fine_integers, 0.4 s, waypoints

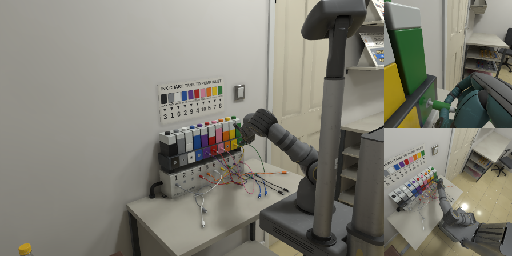R 580 -153 180, 68 -2 -73, -4 -100 0, 2, tips 14 27 91, 16 46 93, 5 38 53. Base. Camera -467 935 696, 79 -56 -26, -59 -81 -5
57980,-15329,17996,29133,-573,11444,236,1413,2688,9065,1553,4600,9299,539,3768,5290,0,0,0

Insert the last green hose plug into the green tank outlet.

58382,-15093,17918,29127,-541,11455,0,1747,4898,7650,2052,2453,7445,536,3770,5282,-9,-71,1
